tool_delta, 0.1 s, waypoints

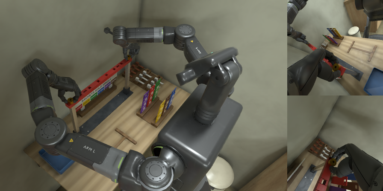R 9 814 1012, 1 100 -1, 59 0 80, 22, tips 15 27 124, 24 66 126, 6 63 124, -10 43 56, -22 42 51. L -243 812 663, -1 100 0, -91 -1 -41, 22, tips 15 -28 124, 24 -63 125, 6 -66 126, -10 -43 56, -22 -42 51. Base. Camera 1127, 8 74 66, 99 -11 0

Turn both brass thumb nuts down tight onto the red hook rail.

R498500499500500432505t500498500i500503500m500504501r501499500l500500500 L501500499500500431504t500502500i500497500m500497500r500500500l501501501 B500500500
